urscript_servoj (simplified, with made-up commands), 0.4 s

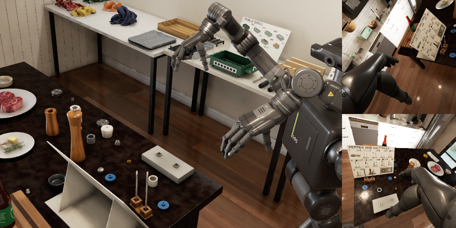R joints 130 59 -87 96 103 -85 49, 441 -249 473, 0 31 -95, 100 0 0, 96, tips 15 -12 123, 23 104 125, 6 106 125, -10 40 68, -22 39 61. L joints -4 136 37 100 121 -72 35, 398 277 491, 0 0 -100, -100 0 0, 96, tips 15 12 123, 21 -106 124, 4 -106 125, -13 -107 122, -28 -104 102. Torso joints 380. Base. Camera 739 1015 1056, -16 -84 -52, -99 14 7
right: servoj([2.2714, 1.0246, -1.5251, 1.6817, 1.7920, -1.4848, 0.8505])
right: rq_move(0)
right: set_thumb([0.015, -0.012, 0.123])
right: set_index([0.023, 0.104, 0.125])
right: set_middle([0.006, 0.106, 0.125])
right: set_ring([-0.010, 0.040, 0.068])
right: set_little([-0.022, 0.039, 0.061])
left: servoj([-0.0724, 2.3655, 0.6417, 1.7450, 2.1108, -1.2630, 0.6061])
left: rq_move(0)
left: set_thumb([0.015, 0.012, 0.123])
left: set_index([0.021, -0.106, 0.124])
left: set_middle([0.004, -0.106, 0.125])
left: set_ring([-0.013, -0.107, 0.122])
left: set_little([-0.028, -0.104, 0.102])
set_torso([0.380])
set_base([0.000, 0.000, 0.0000])

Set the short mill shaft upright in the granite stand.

right: servoj([2.2071, 1.0173, -1.5408, 1.7224, 1.7455, -1.4116, 0.8834])
right: rq_move(80)
right: set_thumb([0.015, 0.007, 0.124])
right: set_index([0.023, 0.083, 0.126])
right: set_middle([0.006, 0.087, 0.125])
right: set_ring([-0.010, 0.040, 0.066])
right: set_little([-0.021, 0.039, 0.060])
set_base([0.000, 0.000, 0.0001])
